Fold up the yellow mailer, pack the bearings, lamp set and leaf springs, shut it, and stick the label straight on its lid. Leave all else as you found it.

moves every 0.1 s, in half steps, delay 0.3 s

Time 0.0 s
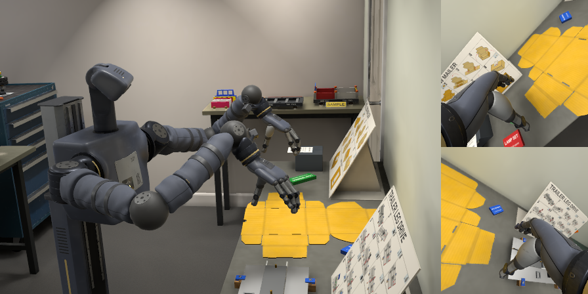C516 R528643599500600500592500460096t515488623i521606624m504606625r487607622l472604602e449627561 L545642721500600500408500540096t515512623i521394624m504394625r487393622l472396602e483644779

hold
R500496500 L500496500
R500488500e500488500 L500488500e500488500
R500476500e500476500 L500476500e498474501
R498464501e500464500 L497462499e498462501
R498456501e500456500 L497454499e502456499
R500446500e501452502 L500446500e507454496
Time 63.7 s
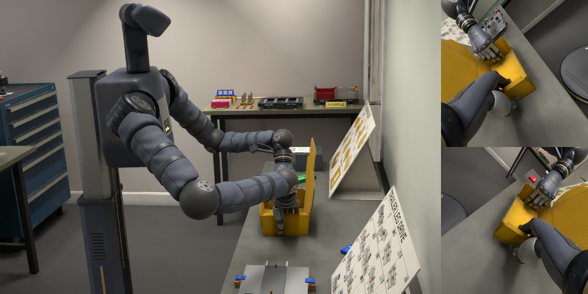C516 R535679634500600500509500600004t515542621i521560624m504561623r488561621l473563609e480619555 L540678688500600500510500600003t515459622i521441625m504441624r488439620l471441609e486641761

hold
R500498500
hold
Lr499501500l499502500
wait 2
R500504500 L500506500
R500510500 L499510503t505472486r500502500l499501500
R500514500491500501500 L500514504509498499500
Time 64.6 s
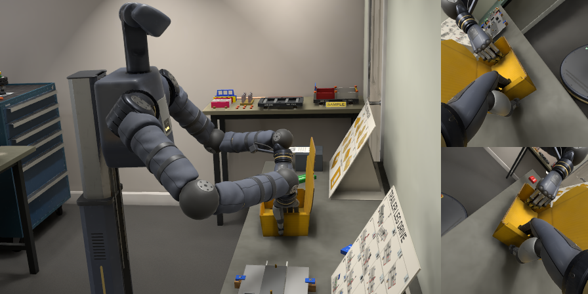C516 R535678634500600500509500600004t515542621i521560624m503561624r487561621l473561609e480619555 L540678688500600500510500600003t515459622i521441625m504441624r487439620l471441609e486641761

R500518500485502502500 L500520504516498500500
R500518500480502502500 L500520504521498500500
R500516500480500502500 L500520504519500501500
R500512500490500503500 L500514504510500501500
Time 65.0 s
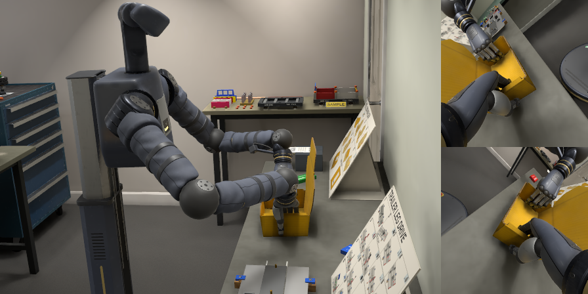C516 R535679634500600497509503600003t515542621i521560624m503561624r487561621l473561609e481619556 L540678688501600503509497600003t515459622i521441625m504440624r487440621l471441610e487641761

R500506500499500503500e501494497 L500508504501498502500r500503499l499500500
L500508504
R500506500500500500500
hold
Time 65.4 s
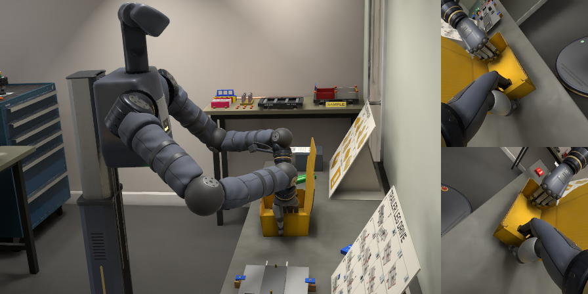C516 R535679634499599489509511599004t515541621i521560624m503560623r487560621l473561609e484618558 L540678687502599511509489599004t515459622i521441625m504441624r487440621l471441609e489640759

hold
R501512497494502501500 L500514504507500500500
R500518496488502503500 L501518506513500499500
R500522496483500503500 L500522507518500499500m500508496l502501500
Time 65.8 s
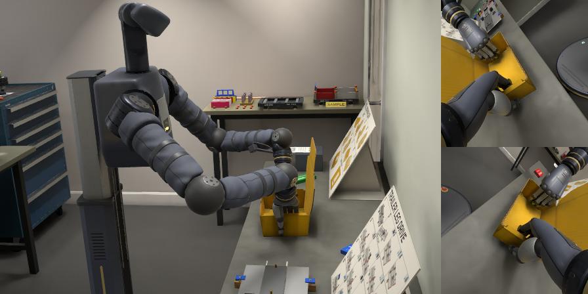C516 R535679634500599490509510599004t516541621i521560624m503560623r487560621l473561609e484617557 L540678687501599510509490599004t515459622i521441625m504441624r486440621l470441610e489640760

R500526493481500504500 L501526509519498501500
R500526493486500504500 L502526511515498503500
Rt504528485m501494498r500498500 Lt505470484i499519492m501507498r502503499l501501499
hold
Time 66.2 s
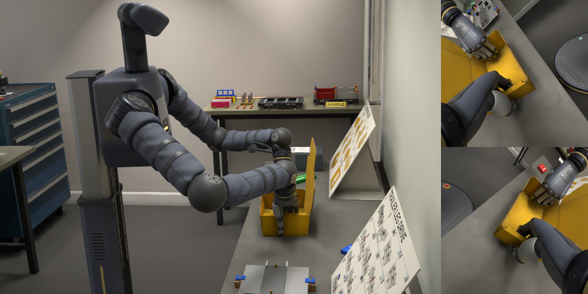C516 R535679634499598483509517598004t516541622i521560624m504560623r487560620l473561609e486617559 L540678687503598517509482598004t515460622i521441625m504441623r486440621l471441610e490639758

hold
R500516493505502501500 L502516511492500502500
R501510495516502500500t503521490i499488496m500495499 L501510509481500504500t504477489i500514495m500506498r500502500
R500508496518500499500t501508497i500496499m500498499r500499500 L501508506484500505500t501492497i500505498m500502499r500501500
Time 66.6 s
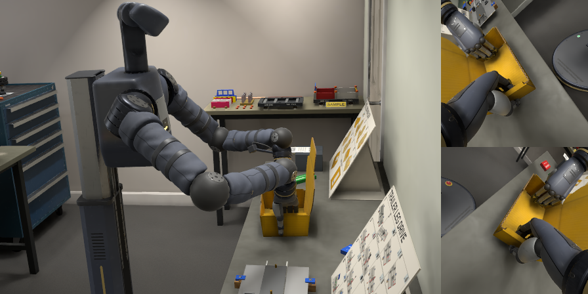C516 R535679634499598480508520598004t516541622i521559624m504560623r487560621l473561609e487616560 L540678687503598520509479597004t515460622i520441625m504440623r488441620l473442609e492639757

R501506497513500499500t500499500i500501500m500501500r500501500l500501500 L500506504489500504500t500501500i500499500m500499500r500499500l500499500
R502504499513500502500t500498500i500502500m500502500r500502500l500502500 L499504503488500503500t500502500i499498500m500498500r500498500l500498500
R500502500514500501500i500501500m500501500 L499502503487498501500t500503500i499497500m500497500r500497500l500497500
L499502503491498501500
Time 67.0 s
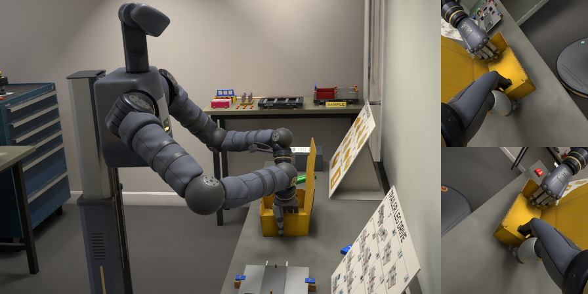C516 R535679634500600490509510599005t516540622i521560624m504561624r487560621l473561609e484617557 L540678687501600510509490599005t515460622i521441625m504440624r488440621l473442609e489640759

Lt500501500i500499500
R501502497500500500500t500502499
Ri500499499m500499499
Rt500503499
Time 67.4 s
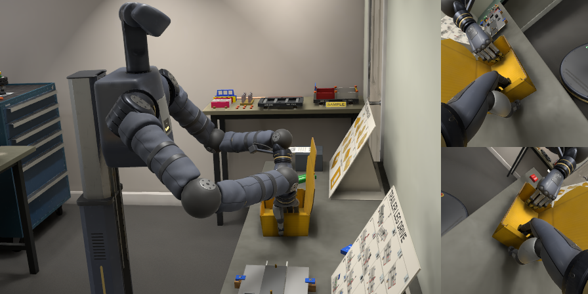C516 R535679634500600498509502600010t516537622i521562624m504562624r487562621l473563609e481618556 L540678687500600502509498600012t514464622i520437625m504437624r488437621l473439609e487641761

Rt499494502i500503501m500503501
Rt500497502i500501501m500502502r500498500l500499500
R500500500502500499500t500499500m500500501r500499500 L500500500498500501500t500507501i500495500m500494501r500495500l500492500
R500498500504500500500t501503499i500498499m500498499r500499500l500501500 L500498500t500509501i501493500m500492501r500494500
R500496500t500502498i500500499m500500498r500502500l500502500 L500498500497500499500t500509501i501493500l500493500
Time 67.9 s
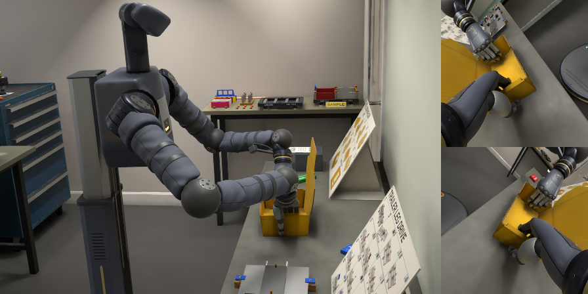C516 R535679634500600498509502600013t515536623i521564624m504564624r487563621l473563609e481618556 L540678687500600502508498600012t514464622i520437625m504437624r488437621l473438609e487640761

Rt500499499i500501499m500501499l500503500 L500498500497502499500i501495500m500498500r500497501
L500500500t501503501m500502500
Li500500501
Li500504501m500503501
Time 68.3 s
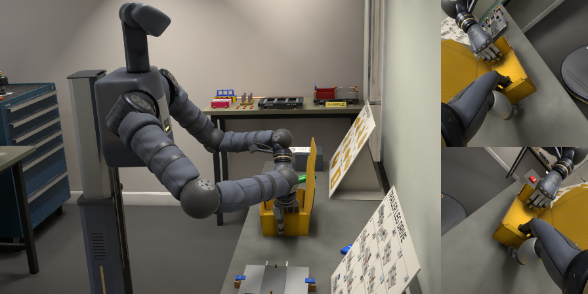C516 R535678634500600500509500600012t516537622i521564624m504564624r487563621l473564609e481619555 L540678687500600500509500600028t514472623i521430625m504429625r488431621l473431609e486641761

Lm500503500
L500502500m500503500r500502500
Ri500499500m500499499r500500499 L500510500500498500500i499502499m500503500
R500500500501500497500 L498516501
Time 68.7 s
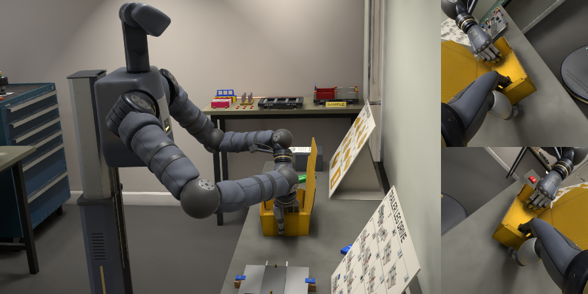C516 R535678634500600500509500600015t515535621i521565624m504565624r487565622l473566609e481619555 L540678687500600500509500600029t515474624i521430626m504431626r488430622l473430609e486641761

R502500499499500491500 L498518501
R504498500498500485500 L499518503
R506496499496500474500 L499518503i500499501m500499500
R512498497496502465500i500498499 L500518504
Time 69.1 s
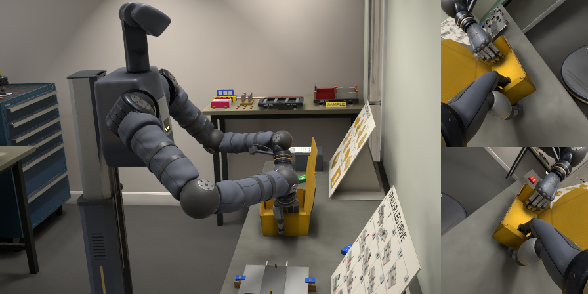C516 R536678634501600500509500600015t515535621i521565624m504565623r487565621l473566609e481619555 L540679687500600499509501600026t515474624i521433625m504434625r488432622l473430609e486641761

R512498497496500461500r500500501 Li500498501
R514498496496500461500m500498500 Li500497501m500498501
R514500496497500460500
R514500496497500460500
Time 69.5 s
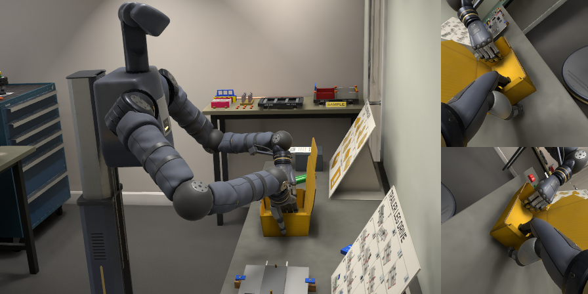C516 R538677634522597498509500600015t516535621i521565624m504565623r487565621l473566609e477618553 L540679687500600498509502600026t515474624i521434625m504434625r488432622l473430609e486641761

R512500497496500461500 Li500497501m500498501
R514498496495500459500
R517500497495500459500 Li500496502
R514502496496500465500i499498500
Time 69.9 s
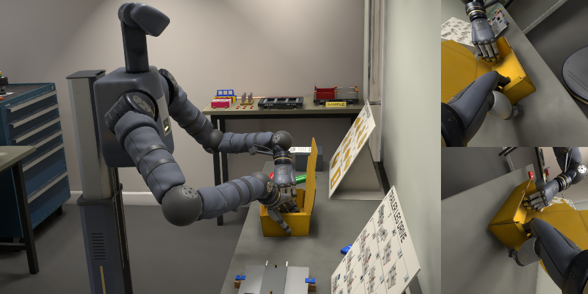C516 R541676633550587496509500600014t516535621i521565624m504564623r487565622l473566609e471620550 L540679687500600498509502600026t515474624i521433625m504433625r488432622l473430609e486641761

R510502497498500480500 Lm499498501
hold
R506500499499500498500i500498500m500500499 Li500495501m500498500
hold
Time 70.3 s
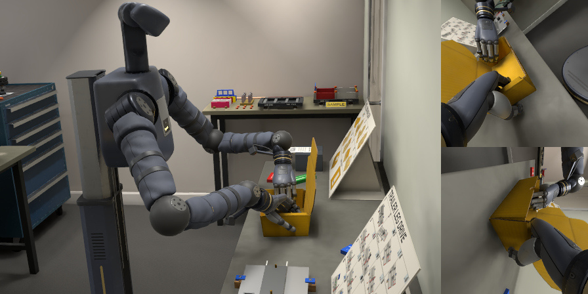C516 R544676633571571494509500600014t516535621i521565624m504564623r487565622l473566609e463626550 L540679687500600498508502600027t515474624i521433625m504432625r488432622l473430609e486641761

hold
Rt499496503i500503501m500499502r500495500l499496500
Ri500504501m500500502
Rt500498502m500502502r500495500l500495500
Rt500502501m500503501r501500500l500495500 Li501495501m500500501
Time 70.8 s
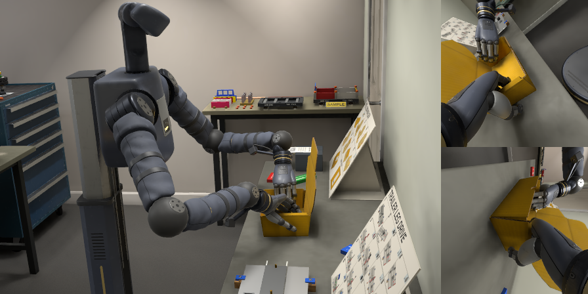C516 R544675633572569494509500600014t516535621i521565624m504564623r487565622l473566609e462627550 L540679687500600498509502600027t515474624i521433625m504431625r488432622l473430609e486641761

Rt500504500l500495500
Rt500504500m500502500l500495500 Li501495501m500501500
Rt500505500l501500500 Li500494501
Rt500504500l500501500
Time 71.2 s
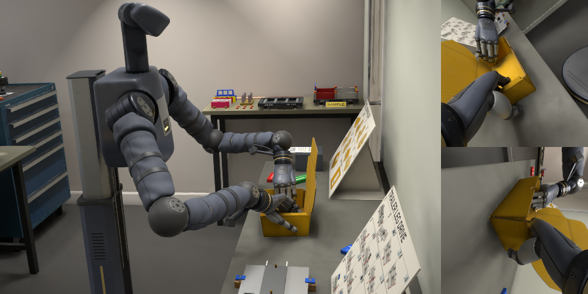C516 R544675633572569494509500600020t515532624i521569625m504566625r487562622l473560609e462627550 L540679687500600498508502600028t515474624i521433625m504431625r488432622l473430609e486641761

Rt500504500
Rt500504500
Rt501505498i500497499m500499499r500500499l500506500 Lm500501501
Rt502512495i500493498m500496499
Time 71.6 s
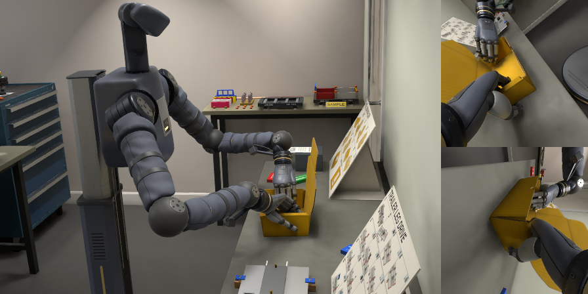C516 R544675633572569494509500600016t515537624i521569625m504568625r488563622l473559609e462627550 L540679687500600498509502600027t515474624i521433625m504431625r488432622l473430609e486641761

Rt502520491i500488497m500494498r500498499 Lm500502501
Rt502518492r500496499 Li500493502
Rr500495499
R500500504l500499500
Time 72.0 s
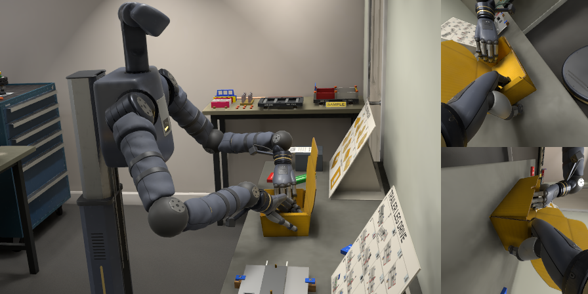C516 R544675633572569493509501600012t515541624i521568625m504567624r488564622l472564610e462627550 L540679687501600498509502600027t515474624i521433625m504431625r488432622l473430609e486641761

hold
R501504502i499494499r501495498
R504506502 Li500492501
R504510502m500497499
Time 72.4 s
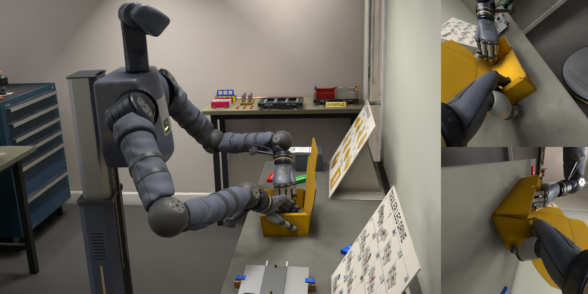C516 R544676632572569493509501600005t515544622i521563624m504564624r487563621l472565609e462627550 L540679687501600498509502600027t515474624i521433625m504432626r488432622l473430609e486641761

R504512502i500494498r500496499 Lm500501500
R505514501t504516493 Li500492501
R505516501
Ri500495499
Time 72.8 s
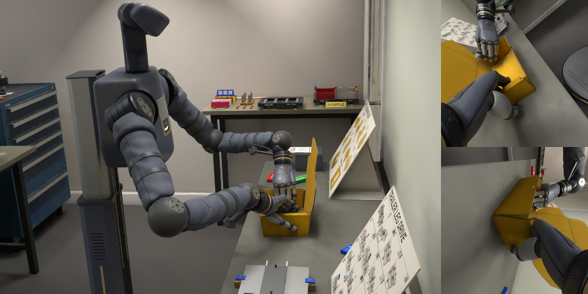C516 R544676632572569493509500600005t514543622i521563624m504564623r488563621l472564609e462627550 L540679687501600498509502600027t515474624i521432625m504432626r488432622l473430609e486641761

Li500493502
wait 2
R504514500507500500500t505515494i500496499
R505516497512500500500t504512495i500497499m500499500
R506516499498500501500t504511496i500498499 Lm500502499
R505516501488500503500t504510496i500499499
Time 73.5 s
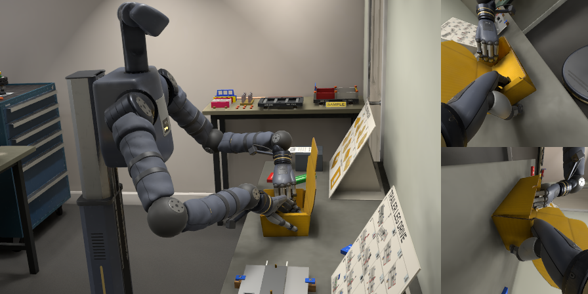C516 R545676632572569494509500600005t514543622i521562624m504563623r487562621l472564609e462627550 L540679687501600498508502600028t515474624i521432626m504432626r488432622l473430609e486641761

R507516500497500502500t504509497i500499500m500499500 Li501494501
R507518496510500501500r501497499
R506520499503500501500t504508497i500499500
R507522500489500502500t505508498
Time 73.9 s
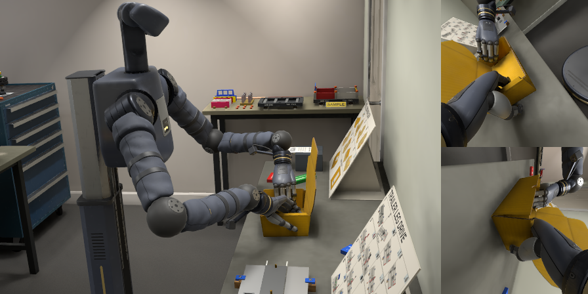C516 R545676632572569494509500600005t514543623i521563624m504563624r487562621l472565610e462627550 L540679687501600498508502600028t515474624i521431626m504432625r488432622l473430609e486641761

Rt503509497m501500500r500499500 Li501495501
R507522500498500501500
hold
Rt503509497
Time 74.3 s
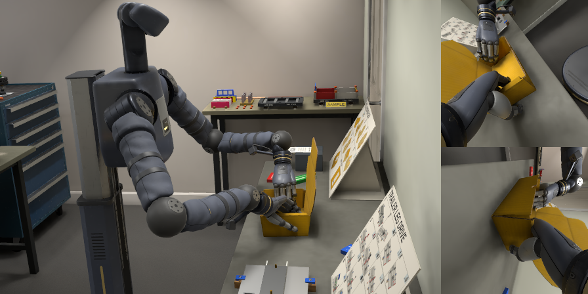C516 R545676632572569494509499600006t514542623i521563624m504563624r488562621l472565610e462627550 L540679687501600498508502600028t515474624i521431626m504432625r488432622l473430609e486641761

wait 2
R506518499t503506498i499500500m499501500
R504514500t503505499 Li501495501
R505514497t503504499i500501500r500499500
R506514494t503503500m500501501r500500501
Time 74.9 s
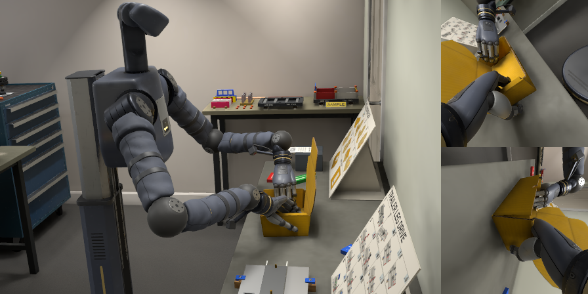C516 R545676632572569494509499600006t513543623i521563624m505564624r488563621l472565610e462627550 L540679687501600498508502600027t515474624i521432625m504432625r488432622l473430609e486641761

R505514501t502502500
R507514508r500499500
R505514501i500501500r500498499 Li500496502
R505514493t502503499r500499499
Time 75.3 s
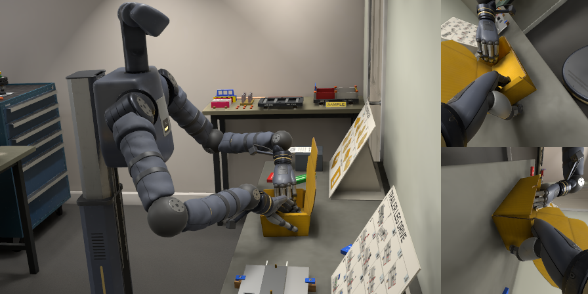C516 R545676632572569494509500600007t513542623i521564624m504565624r487564622l472565610e462627550 L540679687501600498508502600028t515474624i521431625m504432625r488432622l473430609e486641761

R506514499
R506514506
R504516500 Li500496501
R505516493 Lm501501500
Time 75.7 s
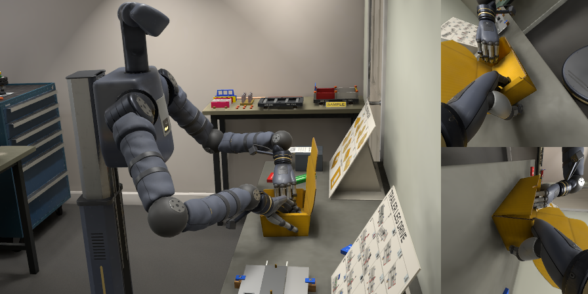C516 R545677632572570494508499600009t513541623i521566624m504566625r487564622l472565610e462627550 L540679687501600498508502600027t515474624i521432626m504432625r488432622l473430609e486641761

R506516494
R506516499t502502500 Li501495500
Li501496500
Ri500500501
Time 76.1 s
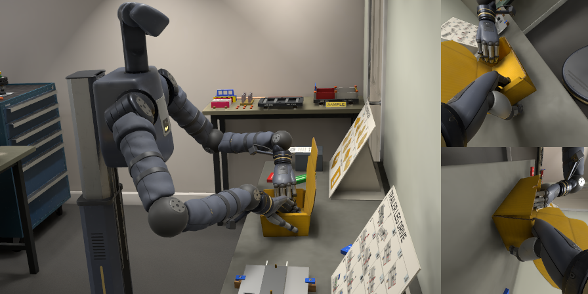C516 R545677632571570495508499600010t513541623i521566624m504566625r487564621l472565610e462627550 L540679687500600498508502600027t515474624i521432626m504432625r488432622l473430609e486641761

Rt502503499 Lm499501500
hold
Rt502505499i500499500 Li500497501
R506516499t503509497i500497499m500499499
R505518501i500496499
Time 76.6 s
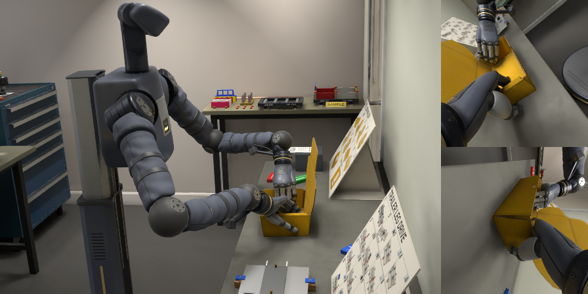C516 R545677633571570494508499600011t513540624i521566625m504566625r487563621l472565610e462627550 L540679687501600498508502600027t515474624i521432625m504432625r488432622l473430609e486641761

R505520501t503510497m500498500l500499500
R505520501 Lm500499500
R505520501m500499500
Li501497502
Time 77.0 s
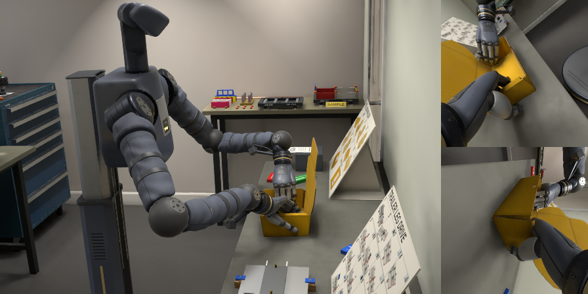C516 R545677633571570494509499600009t513541624i521564625m504565624r487563621l472564610e463627550 L540679687501600498508502600027t515474624i521432625m504433625r488432622l473430609e486641761

hold
R505522501
hold
hold
hold
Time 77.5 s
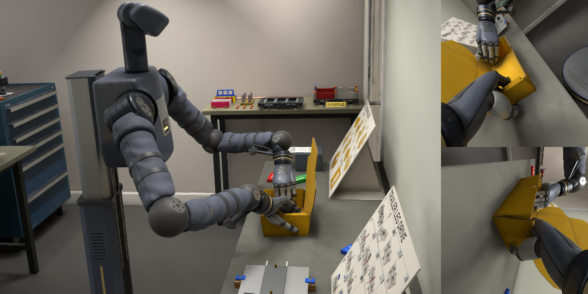C516 R545677633571570494509499600008t513541624i521563625m504564624r487563621l473564610e463627550 L540679687501600498508502600027t515474624i521432626m504432625r488432622l473430609e486641761

R507524500t503512496i500497499m500499500r500499500
Rt503513495 Li500496500
R507526500
Rr500499500
R508528502
Li501497501m500501500
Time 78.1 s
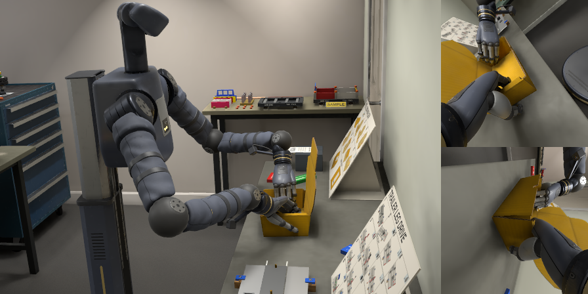C516 R545677633571570494509499600006t513541624i521562624m504563624r487562621l473564610e463627550 L540679687501600498508502600028t515474624i521432625m504432625r488432622l473430609e486641761

R509528499r500499500
hold
hold
Rt502506498i500499500
Rt500499500i500499500r500501500
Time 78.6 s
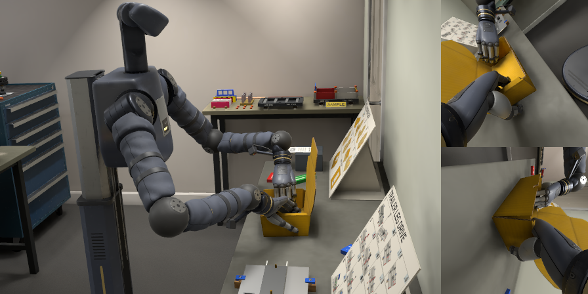C516 R545677633570571494509499600006t512541623i521562624m504563624r487562621l473564610e463627550 L540679687501600499508501600028t515474624i521432625m504432625r488432622l473430609e486641761

Rt500499500i500502500m500502500r500502500l500502500
R509528499t500499500i500503500r500503500l500503500 Li501497502
Rm500499500r500501500
Rm500497500
R509526495497500495500t501502499 Li501497501
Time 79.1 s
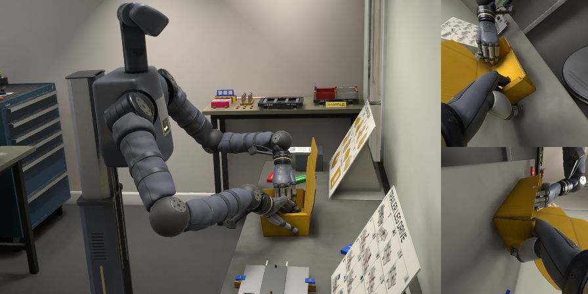C516 R545678633570571495509499600010t511538624i521563624m504564624r487563621l473565610e463627551 L540679687501600498508502600028t515474624i521432625m504432625r488432622l473430609e486641761

R509526495501500495500t502502499
R509526495499502494500i500498500 Lm501501500
R509526495490502494500i500496500
R510526497t502503500i500495500
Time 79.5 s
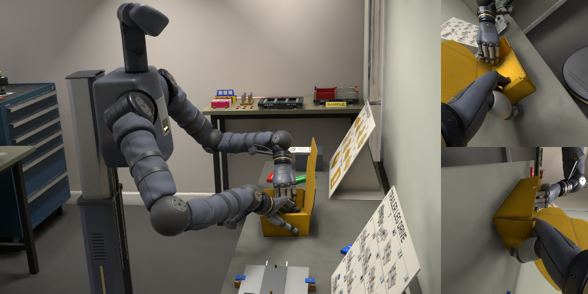C516 R545678634570571496508498600012t511537624i521565624m504563625r487564621l473567610e464627550 L540679687501600498508502600027t515474624i521432626m504432625r488432622l473430609e486641761

Rt502503499i500495499m500498499 Li501498500m500502500
R509526495499500494500t502504499
Rt502504499i500497499m500500499 L499520503
R509526495497502495500i500497499m500501500 Li500498501m499501500
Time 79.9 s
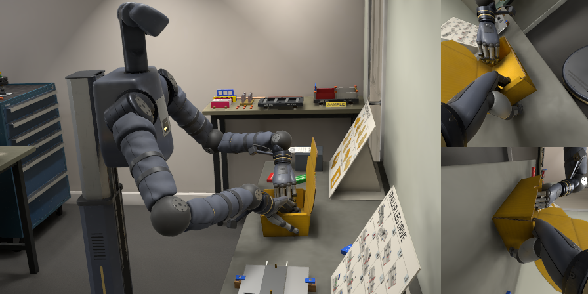C516 R545678634570571494508500600010t511537624i521561624m504562624r487563621l473567610e464627551 L540679687501600498508502600027t515474624i521432626m505432625r488432622l473430609e486641761

Ri500497500
Rt502505500
Ri500497500
Rt503505499
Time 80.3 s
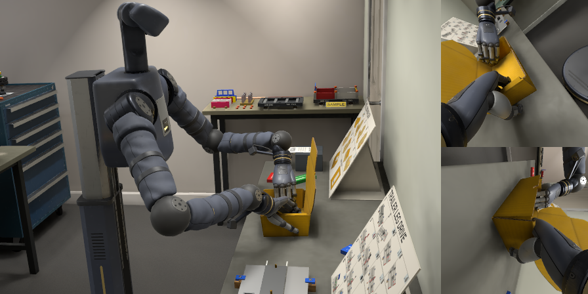C516 R545678634570571495508499600008t512537623i521559624m504561624r487563621l473567610e464627550 L540679687501600498508502600027t515474624i521432625m504433625r488432622l473430609e486641761

Ri500498499
hold
Rt503505499
Li501497501m500500499
R507526496t504500500i500503501m500498501r500495500l500494500
R507526496501500495500t503499500i500504501
R507528496m500497501r500495500l500494500
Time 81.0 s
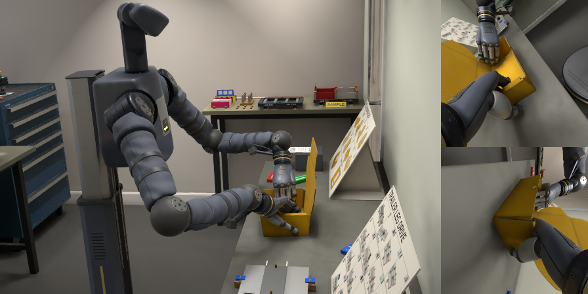C516 R545678633570571495508499600008t512537624i521558624m504561624r487563621l473567610e464627551 L540679687501600498508502600027t515474624i521432625m504433625r488432622l473430609e486641761

R508528498493500495500t502500500m500496500r500495500l500494500
Rt502505499i500499500m500501500r500497500l500498500 Lm501500500
R508526493497502495500t503510497i500496499m500500499
R507526491501502495500t503516495i500493498m500499499r501498499
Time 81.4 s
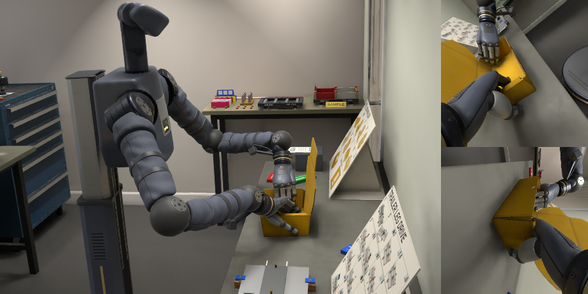C516 R545678634570571497508497600011t513535624i521562625m504559625r487559622l473560610e463627550 L540679687501600498508502600027t515474624i521432625m504432625r488432622l473430609e486641761

R508526493499502494500
R507526496494502494500
Lm499501500
Li501498500
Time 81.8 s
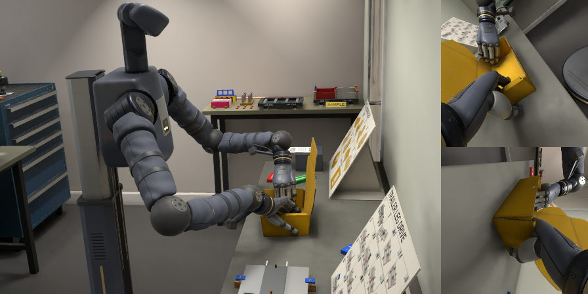C516 R545678634570571496508498600006t514537624i521558624m504559624r487558622l473559610e464627550 L540679687501600498508502600028t515474624i521432625m505432625r488432622l473430609e486641761

hold
hold
R508528493503500494500t502507498i500499500r500499500 Li501498501
R507528491505500493500t500501500i500499500m500499500r500499500
R506528494494500494500t500499500i500502500m500502500r500501500l500502500
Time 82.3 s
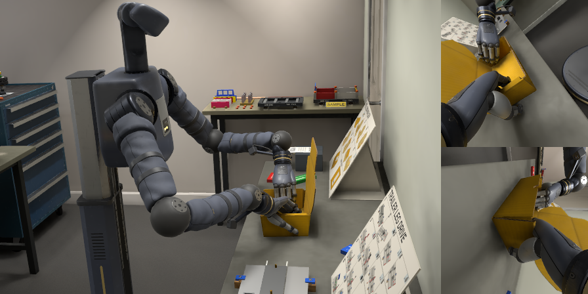C516 R545678634570571494509499600006t514537624i521558624m504558624r488558622l473559610e464627551 L540679687501600498508502600027t515474624i521432625m504432625r488432622l473430609e486641761

R509528495486498496500t500498500i500503500m500503500r500503500l500503500
R508528493494498494500
R507528491507500491500m500501500
R507526491500502493500i500499500 Lm501500501
